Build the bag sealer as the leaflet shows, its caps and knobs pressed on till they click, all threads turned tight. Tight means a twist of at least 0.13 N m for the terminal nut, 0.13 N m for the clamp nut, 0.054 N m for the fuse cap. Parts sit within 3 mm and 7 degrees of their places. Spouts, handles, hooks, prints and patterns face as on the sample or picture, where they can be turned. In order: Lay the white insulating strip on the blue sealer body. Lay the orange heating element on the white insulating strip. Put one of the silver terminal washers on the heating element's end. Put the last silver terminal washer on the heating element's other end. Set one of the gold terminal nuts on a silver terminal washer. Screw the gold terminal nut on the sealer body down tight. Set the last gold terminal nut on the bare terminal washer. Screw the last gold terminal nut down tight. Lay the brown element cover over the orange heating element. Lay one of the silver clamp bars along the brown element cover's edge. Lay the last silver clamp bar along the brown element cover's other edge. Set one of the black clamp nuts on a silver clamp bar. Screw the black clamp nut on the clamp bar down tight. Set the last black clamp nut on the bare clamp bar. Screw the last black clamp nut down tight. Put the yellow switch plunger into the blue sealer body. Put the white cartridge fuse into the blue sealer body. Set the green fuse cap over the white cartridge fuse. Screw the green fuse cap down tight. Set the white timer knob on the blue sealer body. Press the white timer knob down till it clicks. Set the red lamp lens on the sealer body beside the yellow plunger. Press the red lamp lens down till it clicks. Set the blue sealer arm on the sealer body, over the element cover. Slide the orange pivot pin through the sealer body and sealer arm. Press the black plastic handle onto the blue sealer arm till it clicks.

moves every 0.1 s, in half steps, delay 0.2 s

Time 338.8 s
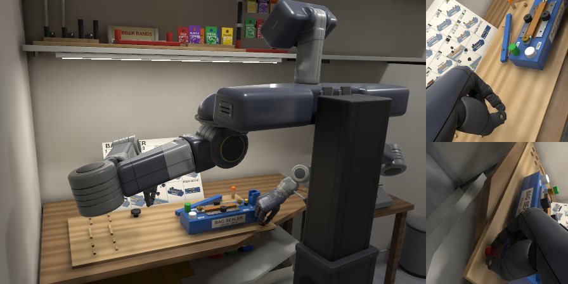C515 R554657558486594530409500459002t515535624i516560625m506544573r490540565l479539559e655586538 L452619514500600500474500403000t514461624i517450625m507456568r490459561l478460555e444567412

R500492498m500500497r500500497
R500476498500510500500m500500497r500500497l500500498
R500458498502518500500i503482493m500500497r500500497l500500498
R496446498502526500500
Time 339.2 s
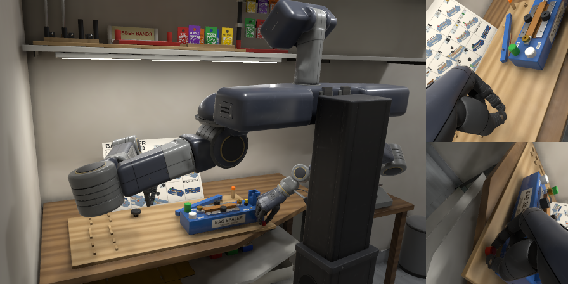C515 R554656558486594531409500460002t515535624i516560625m507544569r491540561l479539555e655585538 L452619514500600500474500403000t514461624i517450625m507456568r490459561l478460555e444567412

R490440502500532500500m500500497r500501497l500501498
R478442507500536500500
R467452513500536500500m500500497l500501498
R459468518500534500500t502519493i504481492m500500497r499501499
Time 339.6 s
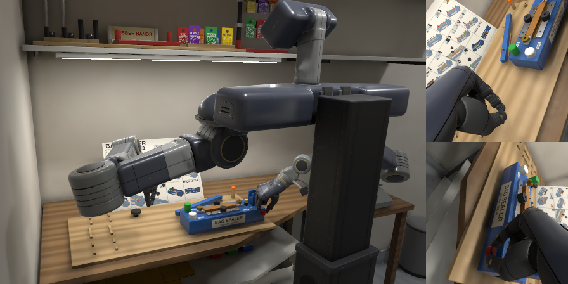C515 R553644559493594533402500480002t515535624i516560625m507544566r491540558l479540553e656589531 L453619513500600500474500403000t514461624i517450625m507456568r490459561l478460555e444567412

R455482518502530500500m500501498r499501499l500501499e432570501
R464496513502524500500
R478506507500516500500t502520492i501479491r500501499l500501499
R492506504500508500500
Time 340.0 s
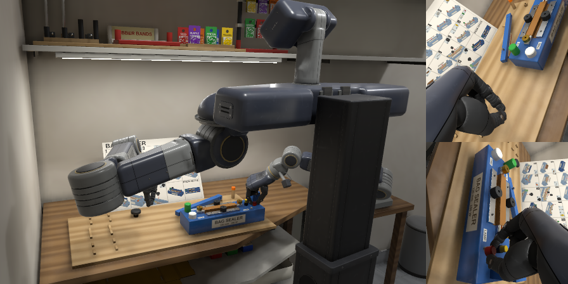C515 R544638563502594534400500505002t515535624i518560625m507544563r490541557l478541552e644604530 L452619514500600500474500403000t514461624i517450625m507456568r490459561l478460555e444567412

hold
hold
R504506500
R506510500
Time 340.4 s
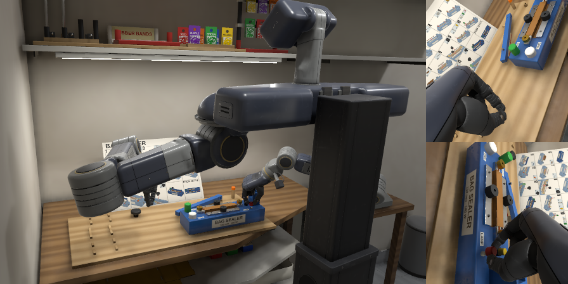C515 R542639564504594534401500510002t514535623i515560625m507545563r490542556l478542551e639609530 L452619514500600500474500403000t514461624i517450625m507456568r490459561l478460555e444567412

R506506500
Rt504520492i504480492r500501500
hold
hold
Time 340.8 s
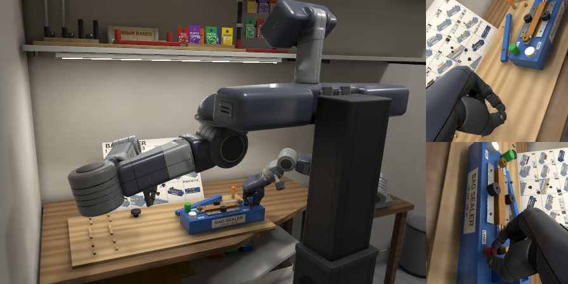C515 R542640564504594534401500510002t514535623i516560625m507545563r490542556l478542551e640608529 L452619514500600500474500403000t514461624i517450625m507456568r490459561l478460555e444567412

R502502500
R502504502
R502506502
R500506500
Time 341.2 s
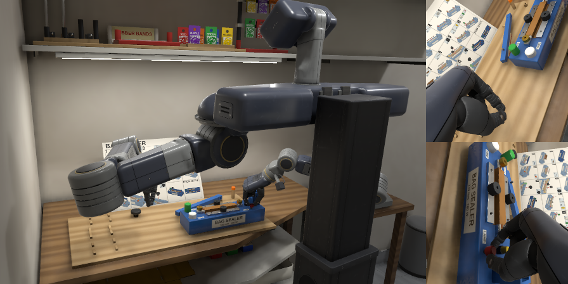C515 R542641564504594534401500510002t515536623i517560625m507545563r490543556l478542551e640608529 L452619514500600500474500403000t514461624i517450625m507456568r490459561l478460555e444567412

R500506498
R502506498
R502502498
hold
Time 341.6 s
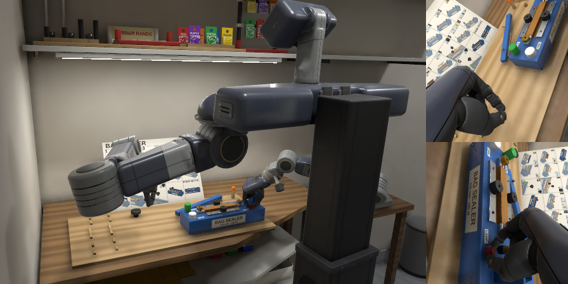C515 R542642565504594534401500510002t515536623i517560625m507545563r490543556l478542551e640608529 L452619514500600500474500403000t514461624i517450625m507456568r490459561l478460555e444567412

Rt505522491i503477490
hold
Rt503517494i503482493
Rt500506498i502494498
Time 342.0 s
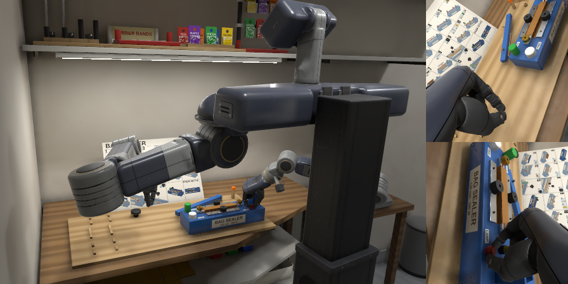C515 R542642565504594534401500510002t516535623i515560625m507545563r490543556l478542551e640608529 L452619514500600500474500403000t514461624i517450625m507456568r490459561l478460555e444567412

Rt498499500i501501500
Rt498498500i501502500
Rt499497500i501503500
Rt500496500i501504500
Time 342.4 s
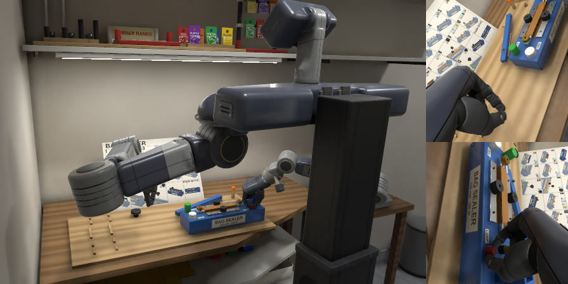C515 R542642564504594534401500510004t516534624i516562625m507545563r490543556l478542551e640608529 L452619514500600500474500403000t514461624i517450625m507456568r490459561l478460555e444567412

hold
Rt500497500i499502500m500499504r500499502l500499503
Rt500497500m500498507r500498506
Ri498501500m500498507r500499505l501498506
